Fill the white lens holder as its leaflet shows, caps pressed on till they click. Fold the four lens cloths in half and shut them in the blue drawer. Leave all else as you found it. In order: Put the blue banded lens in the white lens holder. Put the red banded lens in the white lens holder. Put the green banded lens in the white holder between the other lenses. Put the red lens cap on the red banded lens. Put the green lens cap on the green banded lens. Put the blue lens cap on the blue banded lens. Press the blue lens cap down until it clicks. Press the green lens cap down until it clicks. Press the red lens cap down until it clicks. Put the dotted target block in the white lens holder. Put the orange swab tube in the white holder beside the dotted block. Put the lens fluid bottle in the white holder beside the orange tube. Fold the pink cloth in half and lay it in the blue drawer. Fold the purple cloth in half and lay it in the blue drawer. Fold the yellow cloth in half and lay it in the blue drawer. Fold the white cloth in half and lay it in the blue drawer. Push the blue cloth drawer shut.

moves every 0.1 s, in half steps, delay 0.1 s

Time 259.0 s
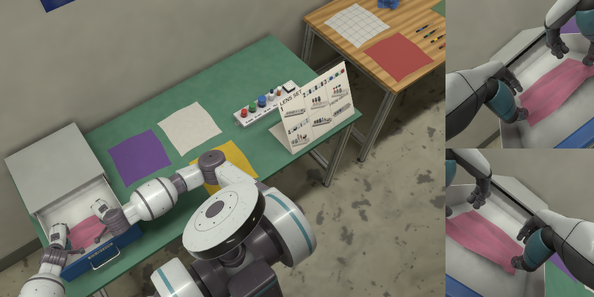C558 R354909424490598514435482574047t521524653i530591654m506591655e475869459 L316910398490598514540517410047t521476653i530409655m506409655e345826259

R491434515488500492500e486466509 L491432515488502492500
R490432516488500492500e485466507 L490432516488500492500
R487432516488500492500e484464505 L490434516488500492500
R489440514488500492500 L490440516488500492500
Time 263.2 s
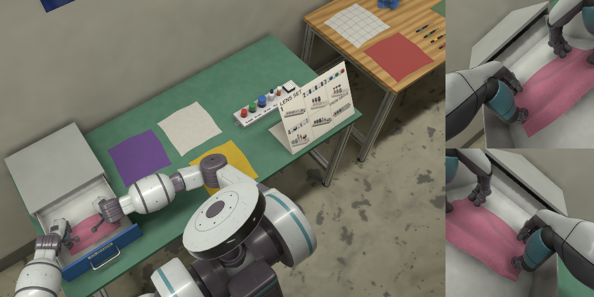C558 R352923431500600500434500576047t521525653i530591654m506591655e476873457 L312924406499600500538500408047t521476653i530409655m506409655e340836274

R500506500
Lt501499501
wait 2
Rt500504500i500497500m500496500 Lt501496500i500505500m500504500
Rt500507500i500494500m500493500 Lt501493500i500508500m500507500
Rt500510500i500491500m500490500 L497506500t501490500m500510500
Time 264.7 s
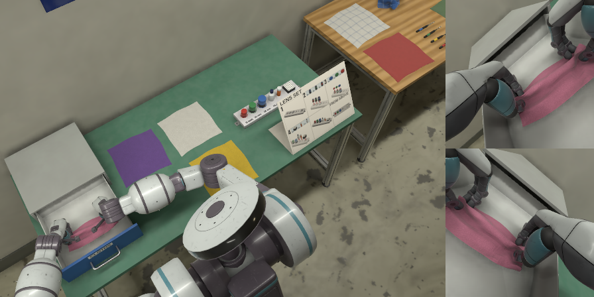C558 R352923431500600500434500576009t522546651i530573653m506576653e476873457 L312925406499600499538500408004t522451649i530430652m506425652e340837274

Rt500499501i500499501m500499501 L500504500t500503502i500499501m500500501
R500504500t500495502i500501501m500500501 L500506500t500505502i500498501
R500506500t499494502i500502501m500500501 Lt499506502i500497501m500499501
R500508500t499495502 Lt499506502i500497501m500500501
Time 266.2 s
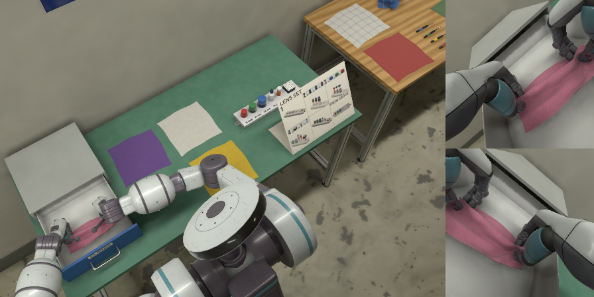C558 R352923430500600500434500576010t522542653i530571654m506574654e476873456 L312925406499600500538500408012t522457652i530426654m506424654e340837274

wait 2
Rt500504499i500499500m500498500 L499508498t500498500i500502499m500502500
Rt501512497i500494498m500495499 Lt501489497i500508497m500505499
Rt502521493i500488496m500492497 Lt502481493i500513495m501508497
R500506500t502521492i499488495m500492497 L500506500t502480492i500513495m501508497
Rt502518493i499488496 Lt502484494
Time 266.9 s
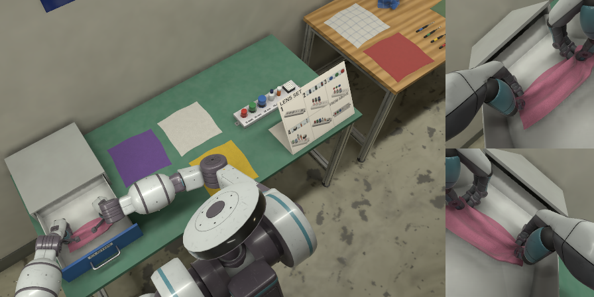C558 R352923430500600500434500576000t522549651i530568653m506570653e476873456 L312925406499600500538500408000t522451650i530431652m506429653e340837274

hold
L498506501i499511496
Rt503519493i500487495m501495499 Lt502484494i499512496m500504499
hold
R501508502i500486495 Lm500504499
Rm500495498 L499508498t502483493i499513495m500505498
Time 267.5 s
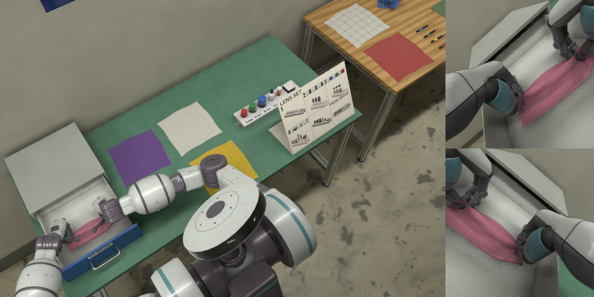C558 R352923430500600500434500576000t522550651i530568653m506567653e476873456 L312925406499600500538500408000t522450650i530431653m506432652e340837274

Rt502520492
Ri499486494
Rm500495498
hold
R498506501 L499504498
R498500501 L499500498
R500490500 L497490500499500498500
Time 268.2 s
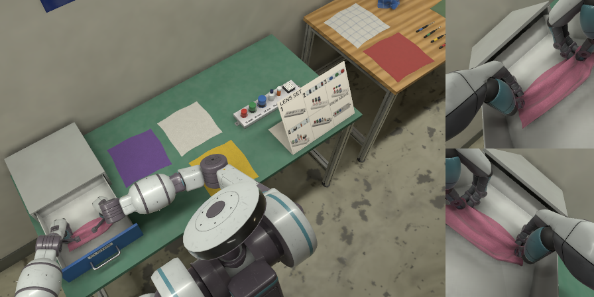C558 R352923431500600500434500576000t522550651i531567654m506566653e476873457 L312925406499600500538500408000t522450650i529431653m506432652e341837274

R499478498 L498476501
R497464500i498486494 L501462502
R499456498 L503456500i500514495
R500452500e489476509 L503454500500500497500
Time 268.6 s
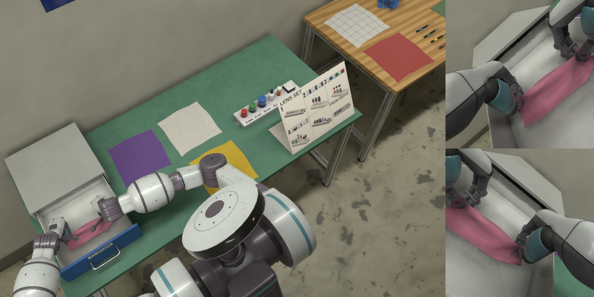C558 R351919430500600500434500576000t522550651i530567654m506566653e476872457 L312920406500600500538500408000t522450650i529431653m506433652e341835273

R499454498e489474509 L500452500
R497452500 L500452500t502482493
R500454500 L502454499
R502454499 L503454497500498500500m500504499
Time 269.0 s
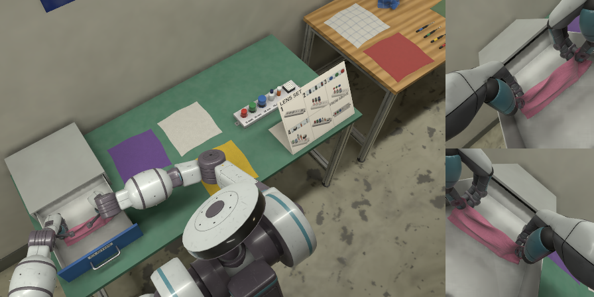C558 R351909430500600500434500576000t521550651i529567654m506566653e474867459 L312910406501600500539500408000t522450651i529432653m506434652e341832272

R502452496500498497500 L502452496
R502450496 L503452495500498500500t503481493
R503454495e493474508 L505454493i500514495
R503456495500498500500e495474509 L505454491499498498500
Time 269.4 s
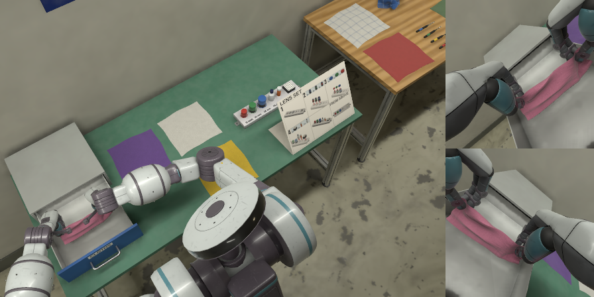C558 R352899430501600500434500575000t521550651i529567654m506566653e472863460 L313900405500600500540500408000t522450651i529431653m506435652e341829269

R503452495e493476508 L507452492i500515494
R505456493e494482505 L508456491t502480492m500504498
R505460493e494482505 L505460491498498501500i500515494
R502468496500498500500 L504468492
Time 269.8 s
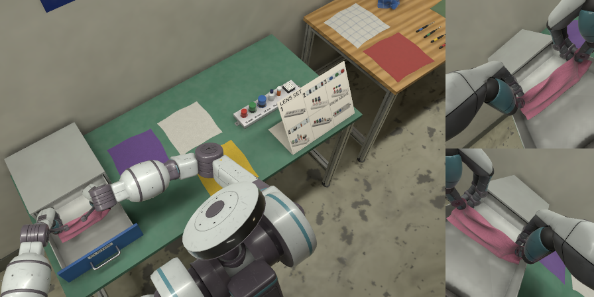C558 R353889429501600500433500574000t521550651i529567654m506566653e471858461 L314890404501600500540500409000t522450651i529431654m506435652e342826267

R502480496 L503480495
R500490497 L500490497i499515494
hold
hold
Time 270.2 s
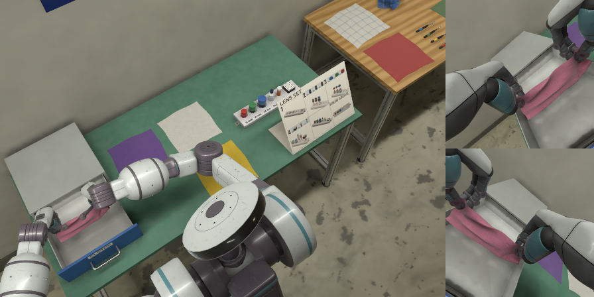C558 R353884428501600500432500574000t521550651i529567654m506566653e471856462 L315886402500600500541500409000t522449651i530432654m505435652e342825266

hold
hold
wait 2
R500500500
hold
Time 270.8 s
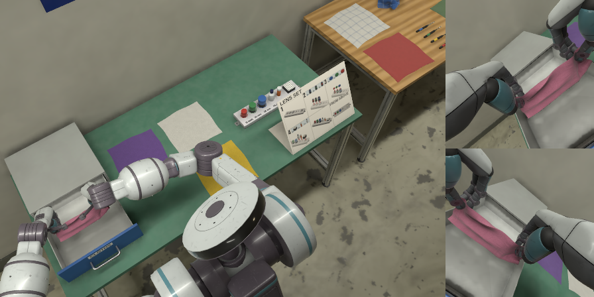C558 R353884428501600500432500574000t521550651i529567654m506566653e471856462 L314885402500600499541499409000t521449651i529432654m505435652e342825266

R500504503 L501504502
R500510503 L500510503
R497520505 L498522504
R493530508 L495532507502498499500
R493540511500498500500 L495540509
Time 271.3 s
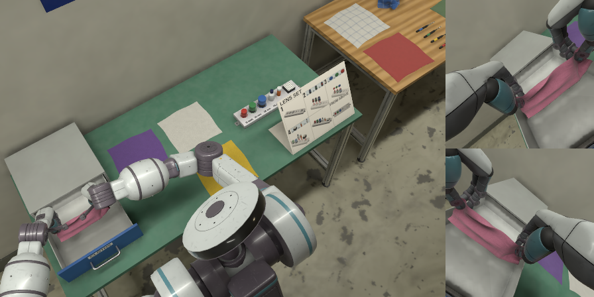C558 R353886428501600500432500574000t521550651i529567654m506566653e471857462 L314888403500600499541499409000t521449651i529432654m505435652e342825266

R493544513 L492542512501498502500
R490544516498498501500e510514500 L491544515
R490544516498498501500 L491544515
R488544517 L490544516500498500500
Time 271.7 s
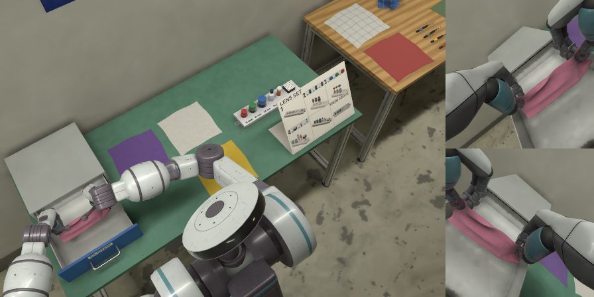C558 R351895431501600500432501573000t521550651i529567654m506566653e472861461 L313896405500600500542500409000t521449651i529432654m505435652e341828269

R488544517500498500500 L490544516
R487540518 L487542518e493512523
R488540520 L488540520501500502500
R486542521500500503500 L485538523
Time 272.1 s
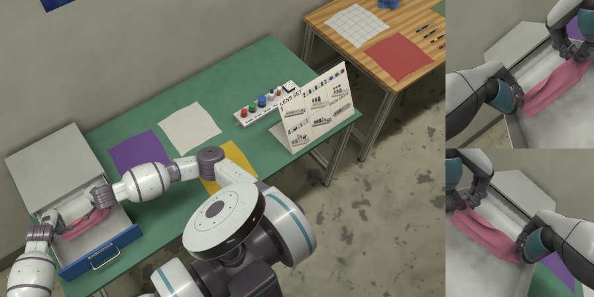C558 R348904435501600500431501572000t521550651i529567654m506566653e473864460 L311905409501600500543499410000t521449651i529432654m505435652e340832274

R485540523e502508496 L486538524
R481534528503500503500 L482534525501500502500
R478526530 L479530528504500502500
R478526530505500503500 L478526530505500503500
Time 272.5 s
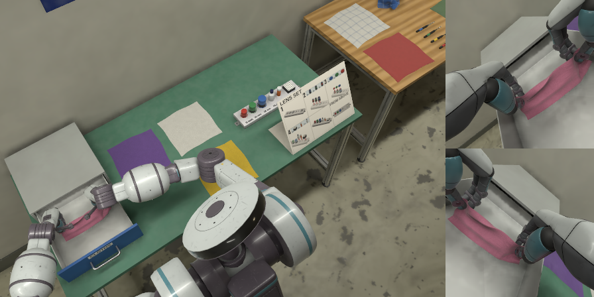C558 R345912440500600500431500572000t521550651i529567654m506566653e473865459 L307913413500600500543500410000t521449651i529432654m505435652e339836279

R478520533505500503500 L476520534507500505500
R480516532507500505500 L478514533507500505500
R481510531 L480510529505500503500
R486506521504500505500 L486506521504500505500
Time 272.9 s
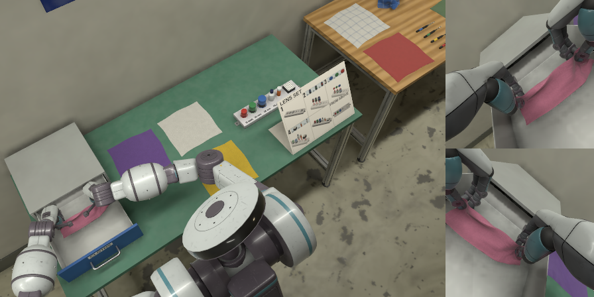C558 R340916446498600503431496572000t521550651i529567654m506566653e472866458 L302918420498600504543505410000t521449651i529432654m505435652e338841285

R490502513 L490502513
R497502505 L498502507
R498500501501500502500
L500500500
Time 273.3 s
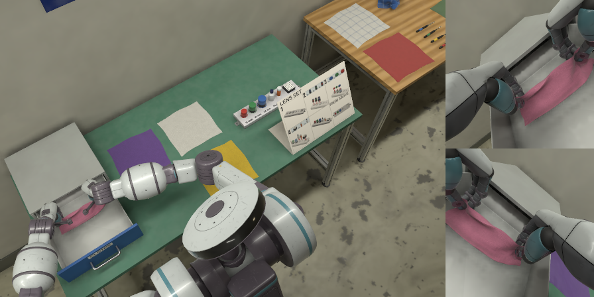C558 R338917450496600505431494572000t521550651i529567654m506566653e471866457 L300918424496600506543507410000t521449651i529432654m505435652e338842288

R500500500
hold
hold
R502502499 L500502497
R503506497499500498500 L500506497499498498500
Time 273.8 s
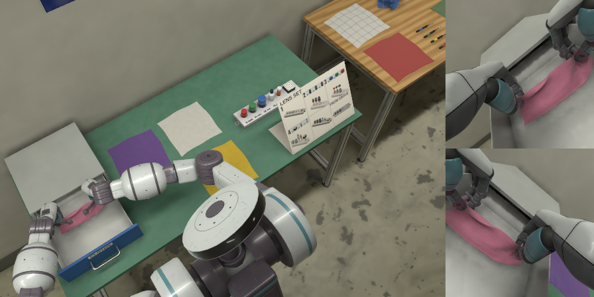C558 R338917450496600505431493572000t521550651i529567654m506566653e472866457 L300918424496600506543507410000t521449651i529432654m505435652e338842288

R505510496497500497500e498498501 L502510496
R503512495497500497500e498498501 L505512493497500497500
R505514493497500497500 L504512489495500497500
R505512491495500497500 L504512489495500497500
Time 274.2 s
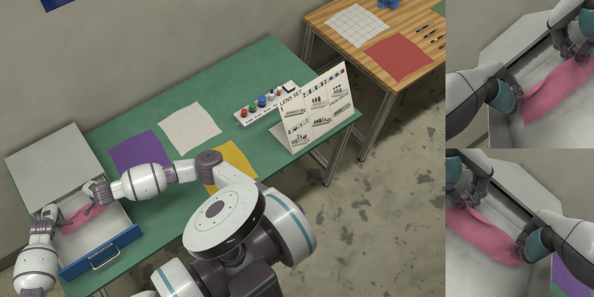C558 R339919449498600504431496572000t521550651i529567654m506566653e472866457 L301921422498600504544505410000t521449651i529432654m505435652e338843288

R507510489 L507510489496500498500
R507508489496500498500 L508510488496500498500
R508508491497500497500 L507508492497500497500
R505504493497500497500 L506506495497500497500
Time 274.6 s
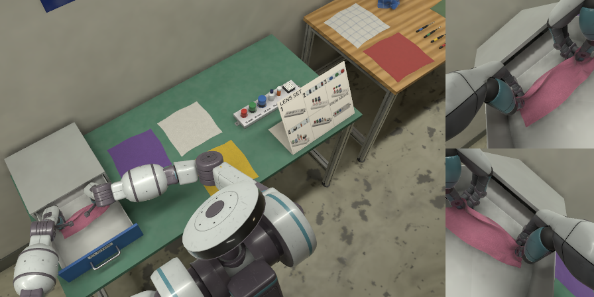C558 R340921447499600501431499572000t521550651i529567654m506566653e472868457 L302923420499600501544501410000t521449651i529432654m505435652e338843287

R502504496
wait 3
Rt503518493i500488495m500497498 Lt503483494i500513495m501502499
Rt502503498i500500499m500506500 Lt501498498i500501498m500492501
Rt501485502i501515501m500513501 Lt500516501i500485500m500482502
